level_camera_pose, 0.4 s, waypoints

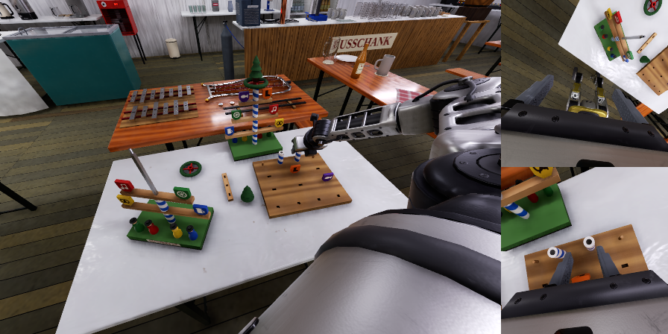R 203 494 589, -8 82 56, 99 0 14, 45. L -306 95 119, 0 100 0, 79 0 61, 110. Base. Head -38 45. Camera 596, 0 71 71, 100 0 0
R551623397492582556599500514045 L423524280500600500579500561110 B500500500 E500500

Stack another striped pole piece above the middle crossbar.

R553625399494582557600500510045
